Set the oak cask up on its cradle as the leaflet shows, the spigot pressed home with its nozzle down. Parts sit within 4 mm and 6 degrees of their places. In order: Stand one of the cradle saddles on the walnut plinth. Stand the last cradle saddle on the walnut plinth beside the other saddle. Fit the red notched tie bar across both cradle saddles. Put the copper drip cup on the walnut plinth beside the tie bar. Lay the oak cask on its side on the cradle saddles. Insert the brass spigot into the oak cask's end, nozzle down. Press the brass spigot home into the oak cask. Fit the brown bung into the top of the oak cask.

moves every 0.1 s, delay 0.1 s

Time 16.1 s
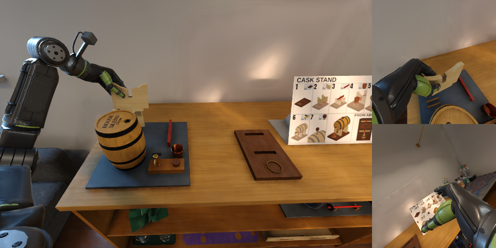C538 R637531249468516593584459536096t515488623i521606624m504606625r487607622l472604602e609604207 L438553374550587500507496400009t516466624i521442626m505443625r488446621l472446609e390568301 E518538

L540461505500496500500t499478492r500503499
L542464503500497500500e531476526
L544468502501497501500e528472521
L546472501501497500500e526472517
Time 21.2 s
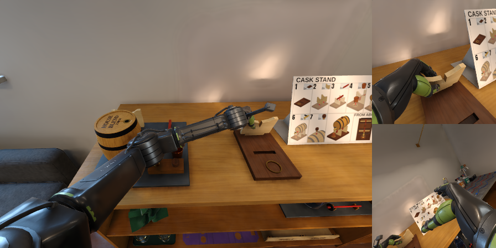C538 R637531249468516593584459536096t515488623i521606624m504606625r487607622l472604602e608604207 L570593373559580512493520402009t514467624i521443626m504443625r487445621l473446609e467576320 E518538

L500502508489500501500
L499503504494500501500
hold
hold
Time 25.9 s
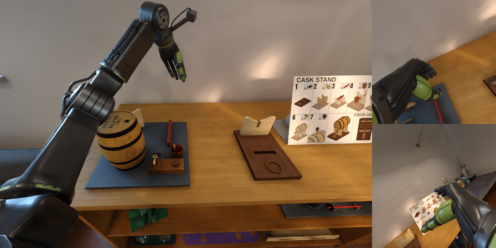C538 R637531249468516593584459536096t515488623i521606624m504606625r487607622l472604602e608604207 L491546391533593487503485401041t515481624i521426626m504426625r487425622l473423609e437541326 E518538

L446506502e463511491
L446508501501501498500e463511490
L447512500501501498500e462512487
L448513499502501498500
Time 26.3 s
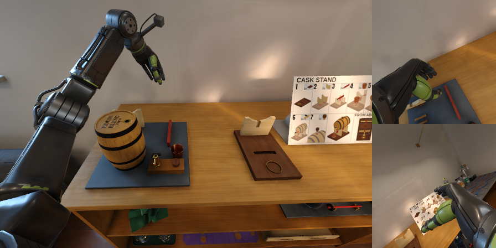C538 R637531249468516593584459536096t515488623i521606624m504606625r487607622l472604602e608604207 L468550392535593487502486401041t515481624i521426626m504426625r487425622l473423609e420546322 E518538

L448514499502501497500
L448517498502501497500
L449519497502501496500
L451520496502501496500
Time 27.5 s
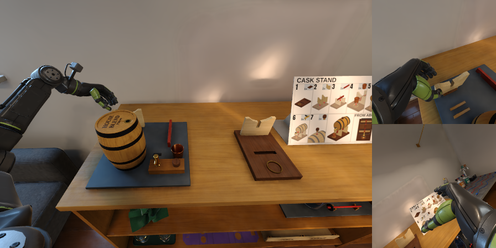C538 R637531249468516593584459536096t515488623i521606624m504606625r487607622l472604602e609605207 L412578388553585498496500400041t515481624i521426626m504426625r487425622l473423609e384561294 E518538

L501499500500500500500
hold
hold
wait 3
L502500499
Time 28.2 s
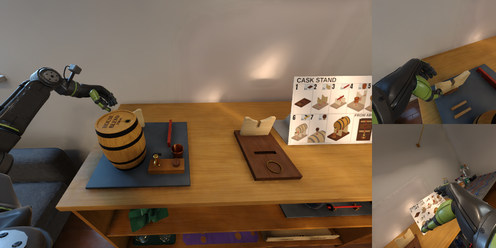C538 R637531249468516593584459536096t515488623i521606624m504606625r487607622l472604602e609605207 L412578388553585498495501400041t515481624i521425626m504426625r487425622l473423609e383561293 E518538

L502501499
hold
hold
L505506499t500497500i500505500m500503500r500504500l500503500
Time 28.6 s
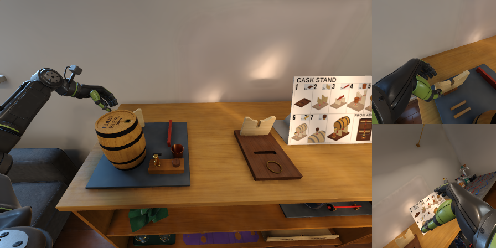C538 R637531249468516593584459536096t515488623i521606624m504606625r487607622l472604602e609605207 L413578388553585498495501400041t515481624i521426626m504426625r487425622l473423609e383561293 E518538

L510514499t500495500i500506500m500505500r500505500l500504500
L513518498i500507499m500505500r500505500l500504500
L513518498500501500500t500496500i500507499m500505500r500505500l500504500e497500496
L513518498t500496500i500506500m500505500r500505500l500504500e498501497
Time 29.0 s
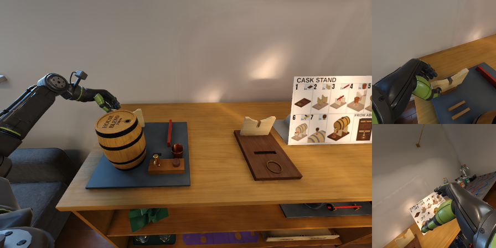C538 R637531249468516593584459536096t515488623i521606624m504606625r487607622l472604602e609605207 L416584388553585498495501400031t515477624i521432626m504430625r487429622l473426609e382563292 E518538

L512516499t500496500m500505500r500505500l500504500
L511515499t500496500i500504500m500505500r500505500l500505500
L509513499t500496500i500505500m500505500r500505500l500505500
L505507499t500496500i500505500m500505500r500505500l500505500
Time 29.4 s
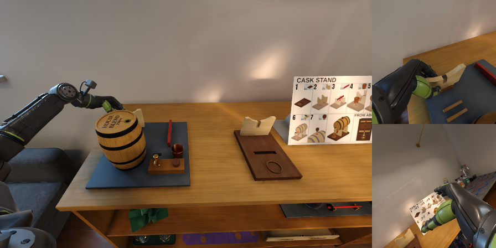C538 R637531249468516593584459536096t515488623i521606624m504606625r487607622l472604602e609605207 L421591387553585498494501400021t515472624i521438625m504436625r487436622l473432609e382564291 E518538

Lt500496500i500505500m500505500r500505500l500505500
L500499499t500496500i500506500m500505500r500505500l500505500
Lt500501500i500501500m500505500r500505500l500506500
Li500500499m500505500r500505500l500506500
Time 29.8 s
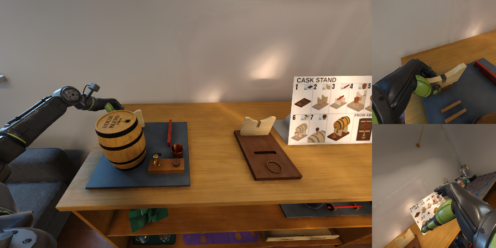C538 R637531249468516593584459536096t515488623i521606624m504606625r487607622l472604602e609605207 L423593387553585498494501400012t515469625i521443626m504442626r487442622l473438609e382564290 E518538

L500500500499500501500t501489497i500506498m500501499r500506500l500508500
Lt502479494i499511497m500502498
L500500500500500500500t502473490i499514495m500504497r501504498
Lt502475491r501506497
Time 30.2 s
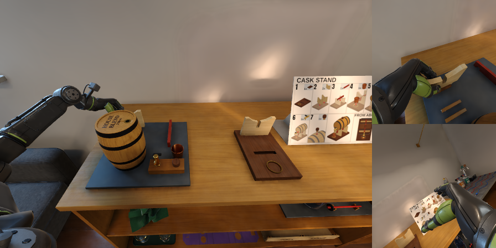C538 R637531249468516593584459536096t515488623i521606624m504606625r487607622l472604602e609605207 L422593387552585497494500400010t515469625i521445626m504444625r487446623l472447610e382564291 E518538

Lt502475491i499514494m500505497
Lm500505498r501505498l500502499
L500498499
L500493499
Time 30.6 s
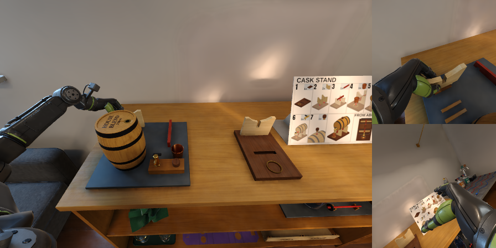C538 R637531249468516593584459536096t515488623i521606624m504606625r487607622l472604602e608605207 L422593387553585498494501400009t515469625i520445626m504445625r487446622l472448609e382564291 E518538

L500486500
L500480500
L501481499
L501487499t501476491i500516494
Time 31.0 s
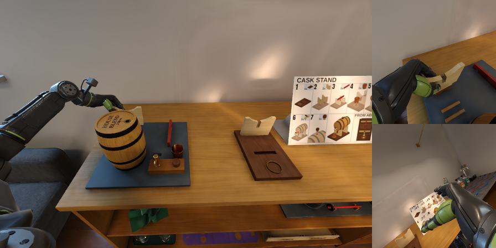C538 R637531249468516593584459536096t515488623i521606624m504606625r487607622l472604602e609605207 L422588387553585497494500400009t516468624i520444626m504445625r488448622l472449609e382563291 E518538

hold
hold
hold
Lt499477492i500517493
hold
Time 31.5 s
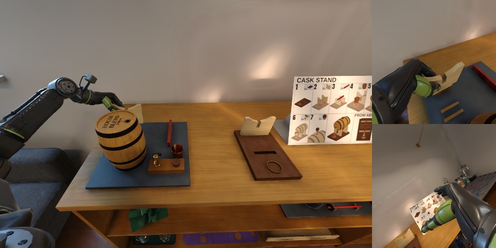C538 R637531249468516593584459536096t515488623i521606624m504606625r487607622l472604602e609605207 L423586387553585497495500400009t516467624i520443626m504445625r488448622l472450609e382563291 E518538

hold
L509489500501501503500
L519479500501502506500
L532472499501502508500
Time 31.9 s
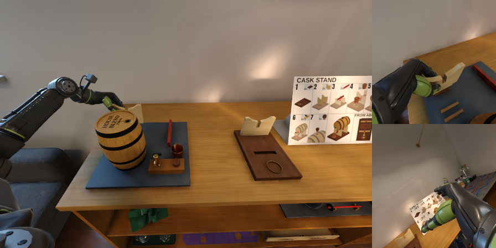C538 R637531249468516593584459536096t515488623i521606624m504606625r487607622l472604602e609605207 L424584387551586498494501400009t516468625i521444626m504445625r488448622l472450609e383563292 E518538

L541469498501502509500
L546469497501502509500
L548470496501502509500
L548472495501502508500
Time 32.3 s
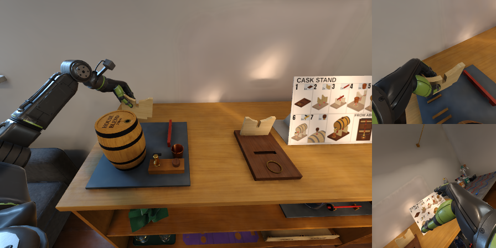C538 R637531249468516593584459536096t515488623i521606624m504606625r487607622l472604602e608605207 L439572386540592497491501400009t516468625i521444626m504445625r488447622l472450609e389562301 E518538

L548473494501502507500
L548475494501502506500
L549476493501502506500e531485523
L549478491501501505500
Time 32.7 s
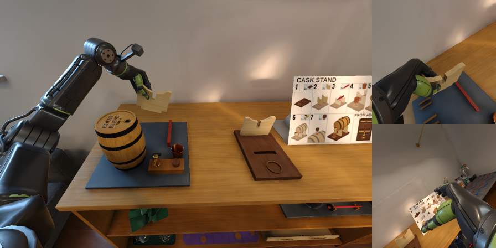C538 R637531249468516593584459536096t515488623i521606624m504606625r487607622l472604602e608605207 L460561384529596498488501401009t516468625i521444626m504445625r488447622l472450609e402558313 E518538

L549480490501501505500
L549482490501501504500t498476491i499517493m501504498
L550483489502501503500
L550486488502501503500
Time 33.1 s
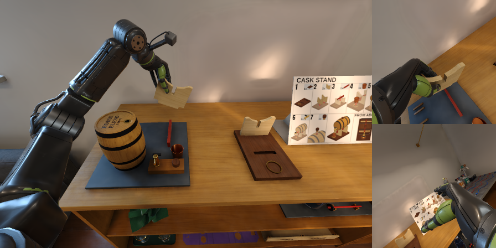C538 R637531249468516593584459536096t515488623i521606624m504606625r487607622l472604602e608605207 L481553381522598499486502401009t516468625i522444626m504445625r488447622l472450609e417552321 E518538

L550489486502501503500
L550491485502501502500
L549494484502501501500e535490505
L548497483503501500500m500503499l501500500e533492503
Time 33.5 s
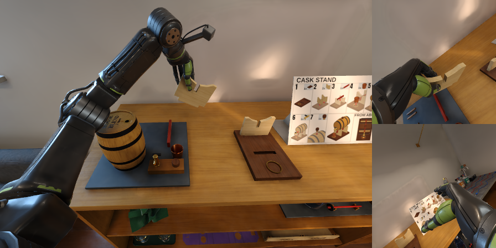C538 R637532249468516593584459536096t515488623i521606624m504606625r487607622l472604602e608605207 L503548375517598501485504401009t516468625i522444626m505445625r488447622l472449609e434547326 E518538

L548501482503501499500e535496502
L547505480503501498500e535499501
L547509480503500497500e531504499
L545513479503500496500e529508498
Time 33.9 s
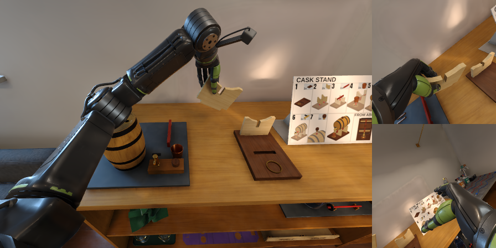C538 R637531249468516593584459536096t515488623i521606624m504606625r487607622l472604602e608604207 L525549368518598505484508402009t516468625i523444626m504445625r488447622l473449609e448545327 E518538

L543516479503501495500e528512497
Re500499500 L541520478504501493500e524514497
L539525478504501492500
L537526478504501491500
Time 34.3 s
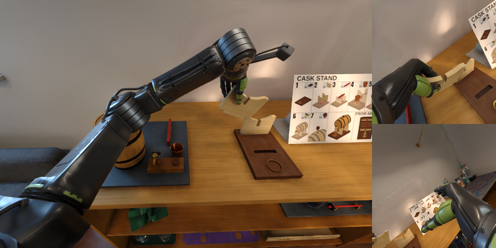C538 R637531249468516593584459536096t515488623i521606624m504606625r487607622l472604602e608604207 L545556359525596509484514402009t516468625i523444626m504445625r488447622l473449609e460548326 E518538

L534533478504501490500
L532533479504501488500
L529536479504502487500
L526539481505502486500e504534492
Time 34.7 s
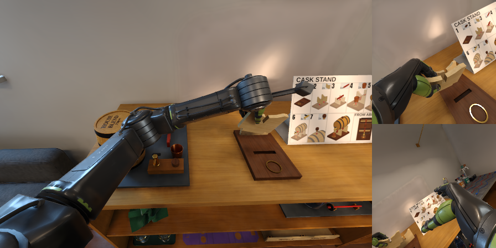C538 R637531249468516593584459536096t515488623i521606624m504606625r487607622l472604602e608604207 L561570351539591515485522404009t516468625i523444626m504445625r488447622l473449609e467561324 E518538

L523539484505502485500
L516533488504502486500t498477491i497518492
L508524492504502489500
L502512496
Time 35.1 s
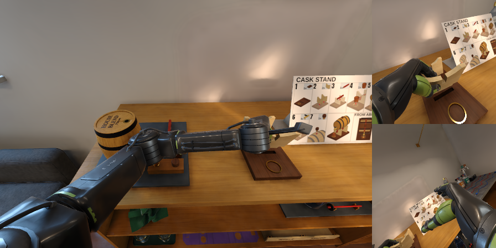C538 R636531249468516593584459536096t515488623i521606624m504606625r487607622l472604602e608604207 L572586344557580519488531406009t516468625i521444626m504445625r488447622l473449609e468576320 E518538

L499502498501501498500
hold
hold
hold
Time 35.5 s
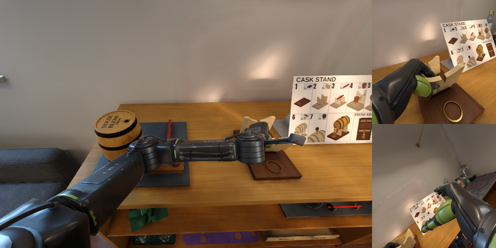C538 R637531249468516593584459536096t515488623i521606624m504606625r487607622l472604602e608604207 L573589343561576520488534407009t514468624i519444626m504445625r488447622l473449609e466580319 E518538

hold
hold
L497498500
hold
L497498500t500477492m500503499l499500500
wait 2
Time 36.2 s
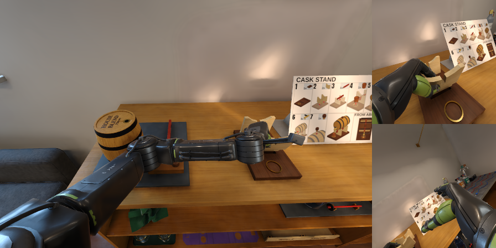C538 R636531249468516593584459536096t515488623i521606624m504606625r487607622l472604602e608604207 L573589343561576520488534407009t514468624i519444626m504445625r488447622l473449609e466580319 E518538

L499500500498498499500
L499502500497496499500
L499503499498497499500
L498503498
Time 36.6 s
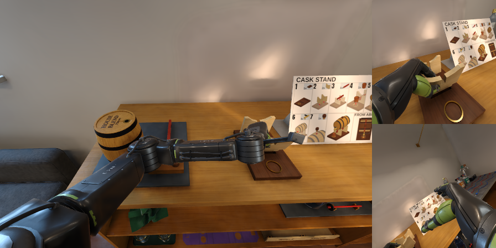C538 R637531249468516593584459536096t515488623i521606624m504606625r487607622l472604602e608604207 L573590344561577520491532406009t514468624i519444626m504445626r488447622l472449609e466580318 E518538

L496503497
L495505498497500500500
L496506505491499501500e501497501
L497506512485499502500e504492502
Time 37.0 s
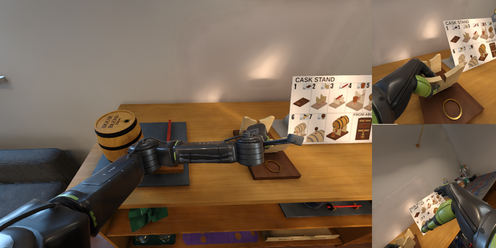C538 R636532249468516593584459536096t515488623i521606624m504606625r487607622l472604602e607605208 L572591343561576520492531405009t514468624i519444626m504445626r488447622l472449609e465582319 E518538

L499505516483499503500
L501508514484500503500
L500510509488500503500
L498511505493500502500
